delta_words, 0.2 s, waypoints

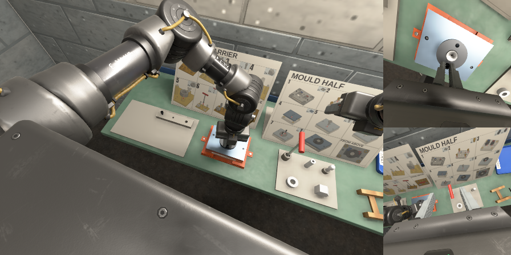R 374 367 265, 21 82 53, 93 0 -37, 60. L 142 655 329, 0 100 0, 99 0 -15, 11. Base. Head 25 58. Camera 731, 0 85 53, 100 0 0

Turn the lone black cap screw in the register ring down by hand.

R left 1 L left 1 down 1 cw 27 close 11 B500500500 E499500
